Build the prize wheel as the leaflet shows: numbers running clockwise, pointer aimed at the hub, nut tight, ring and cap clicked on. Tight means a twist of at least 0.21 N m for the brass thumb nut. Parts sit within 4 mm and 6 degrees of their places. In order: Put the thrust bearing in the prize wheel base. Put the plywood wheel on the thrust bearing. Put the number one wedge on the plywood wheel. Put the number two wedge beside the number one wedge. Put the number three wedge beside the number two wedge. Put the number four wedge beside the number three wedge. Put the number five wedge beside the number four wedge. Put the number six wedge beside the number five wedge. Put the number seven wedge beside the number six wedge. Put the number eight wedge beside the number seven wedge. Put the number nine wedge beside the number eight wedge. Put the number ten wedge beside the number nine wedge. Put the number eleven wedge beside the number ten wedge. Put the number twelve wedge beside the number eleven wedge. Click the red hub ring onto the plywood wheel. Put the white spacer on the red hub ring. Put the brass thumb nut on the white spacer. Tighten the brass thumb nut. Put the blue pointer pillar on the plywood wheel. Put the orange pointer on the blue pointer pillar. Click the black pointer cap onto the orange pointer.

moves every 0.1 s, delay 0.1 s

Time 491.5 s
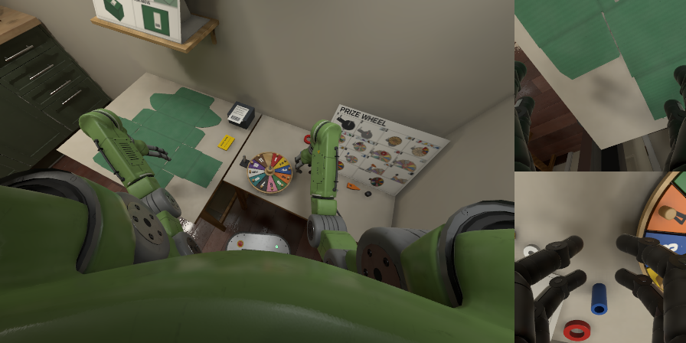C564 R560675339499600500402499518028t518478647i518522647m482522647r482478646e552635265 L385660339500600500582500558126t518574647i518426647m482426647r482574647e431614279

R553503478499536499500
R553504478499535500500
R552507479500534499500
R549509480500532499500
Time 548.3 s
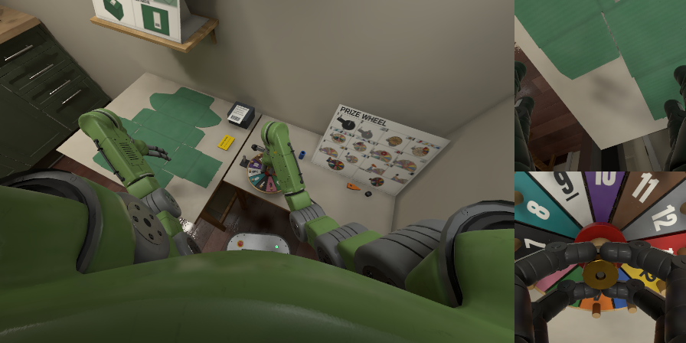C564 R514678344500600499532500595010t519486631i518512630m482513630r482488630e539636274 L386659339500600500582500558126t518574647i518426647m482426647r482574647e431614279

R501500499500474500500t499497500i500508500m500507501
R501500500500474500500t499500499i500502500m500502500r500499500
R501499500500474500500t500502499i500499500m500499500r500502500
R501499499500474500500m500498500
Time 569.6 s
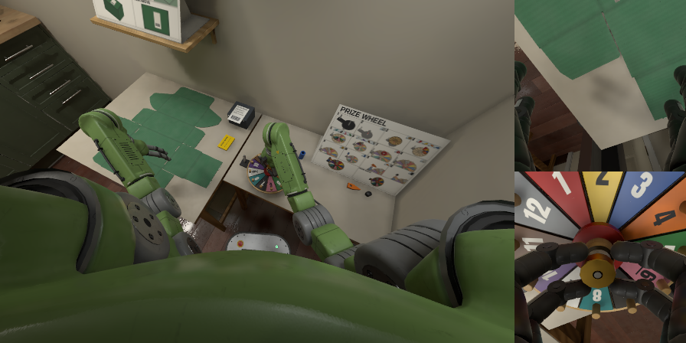C564 R515678344499600500575501433017t519483631i518516631m482516631r482484631e540628272 L386659339500600500582500558126t518574647i518426647m482426647r482574647e431614279

R501499499500442500500
R501499500500442500500
R501499499500442500500
R501499499500446501500
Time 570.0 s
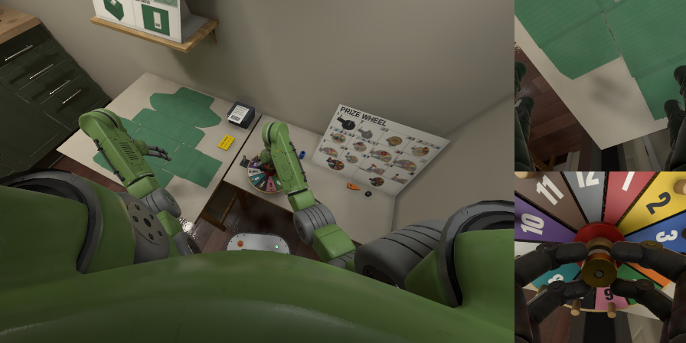C564 R515678344500600499599500511017t519483631i518516631m482516631r482484631e540625272 L386660339500600500582500558126t518574647i518426647m482426647r482574647e431614279

R501500499500465501500
hold
R501499499501498500500
hold
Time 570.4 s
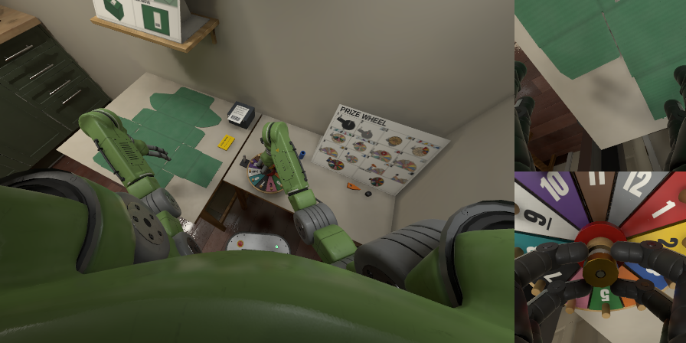C564 R515679344500600499587501550017t519483631i518516631m482516631r482484631e540624272 L386659339500600500582500558126t518574647i518426647m482426647r482574647e431614279

hold
R500499499500502500500t500503500i500497500m500497500r500503500
R500499499500503500500t500505500i500495500m500495500r500505500
R501500500500503500500i500495500m500495500r500505500
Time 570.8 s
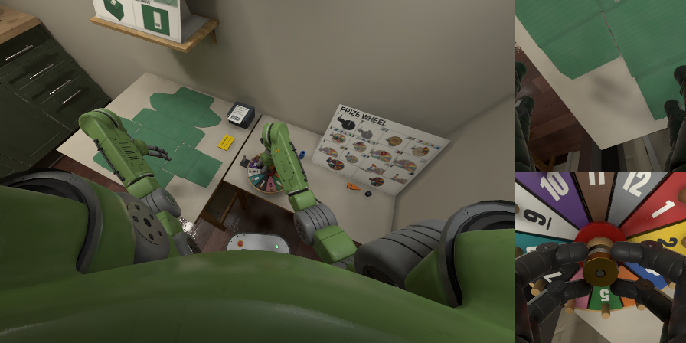C564 R515678343500600499587500549016t519484631i518516631m482516631r482484631e540624271 L386659339500600500582500558126t518574647i518426647m482426647r482574647e431614279

R501500499500503500500t500504500i500500499m500495500r500505500
R501500499500504500500t500498500i500501500m500495500r500505500
R501499499500505500500m500495500r500505500
R501499499500509500500m500495500r500502500
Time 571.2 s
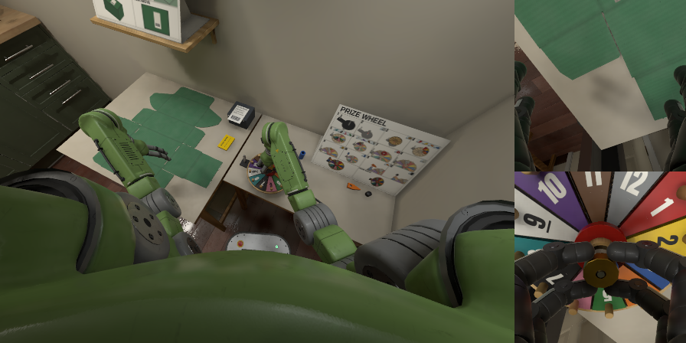C564 R515679343500600499589500545010t519488631i518514630m482510631r482490631e540624271 L386660339500600500582500558126t518574647i518426647m482426647r482574647e432614279

R501499499500516500500t500502499i500498499m500498498r500502498
R501499499500533500500t500506497i500493496m500494495r500507495
R501499499500548500500t500509496i500489494m500490493r500511493
R500499499501555500500
